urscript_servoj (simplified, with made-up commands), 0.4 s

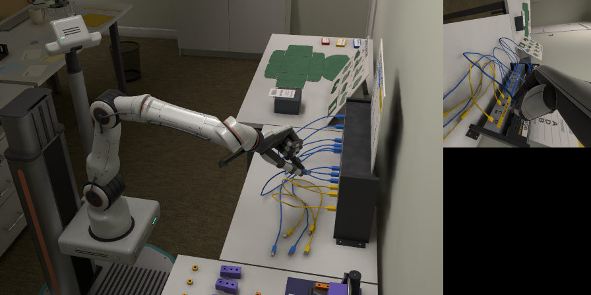R joints 10 8 87 37 68 -155, 736 41 201, 75 -1 -66, 1 100 0, 0, tips 21 53 176, 22 82 178, 9 64 89, -14 61 80, -31 59 72. Torso joints 237. Base. Camera 846 -1270 1144, -22 81 -55, 97 24 -3
servoj([0.1825, 0.1475, 1.5172, 0.6458, 1.1793, -2.7084])
rq_move(255)
set_thumb([0.021, 0.053, 0.176])
set_index([0.022, 0.082, 0.178])
set_middle([0.009, 0.064, 0.089])
set_ring([-0.014, 0.061, 0.080])
set_little([-0.031, 0.059, 0.072])
set_torso([0.237])
set_base([0.000, 0.000, 0.0000])

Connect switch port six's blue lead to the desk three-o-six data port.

servoj([0.1833, 0.1604, 1.5130, 0.6719, 1.1735, -2.7442])
rq_move(254)
set_thumb([0.024, 0.064, 0.172])
set_index([0.024, 0.070, 0.174])
set_middle([0.009, 0.064, 0.088])
set_ring([-0.014, 0.062, 0.079])
set_little([-0.030, 0.059, 0.073])
set_base([0.000, 0.000, -0.0004])
